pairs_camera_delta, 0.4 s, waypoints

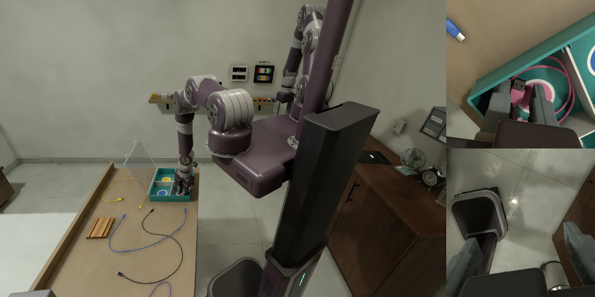R 325 -192 1208, -4 85 52, 81 -28 52, 94. L -205 227 1111, -17 85 50, -77 -43 46, 24. Base. Camera 815, 4 -85 -53

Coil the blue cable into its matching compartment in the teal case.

R: position x=+0 y=+0 z=+0 rotation rx=+0.1 ry=+0.0 rz=+0.0 | L: position x=+1 y=-9 z=-5 rotation rx=+0.0 ry=-0.1 rz=-0.1 grip=+5 | base forward=+0 left=+0 turn_left=+0.0
